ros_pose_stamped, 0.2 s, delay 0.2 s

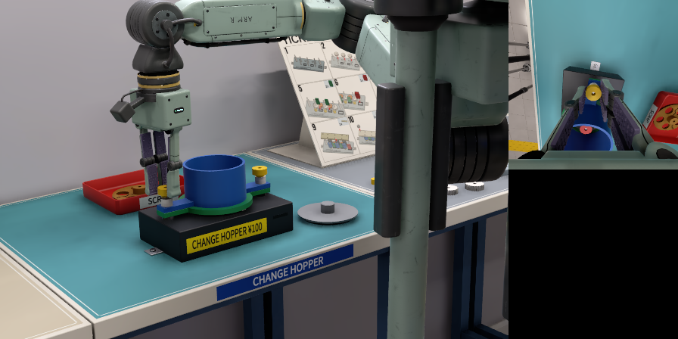R 524 323 108, 0 0 -100, 90 44 0, 23. Base. Camera -683 594 479, 91 -31 -28, -34 -94 -3
pose: {position: {x: 0.5243, y: 0.3225, z: 0.1077}, orientation: {x: 0.531, y: 0.847, z: 0.000, w: 0.000}}
gripper: {position: 0.0235}
base: {forward: 0.0000, left: 0.0000, turn_left: 0.000}

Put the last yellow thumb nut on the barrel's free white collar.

pose: {position: {x: 0.5243, y: 0.3225, z: 0.1057}, orientation: {x: 0.865, y: 0.501, z: -0.001, w: 0.000}}
gripper: {position: 0.0004}
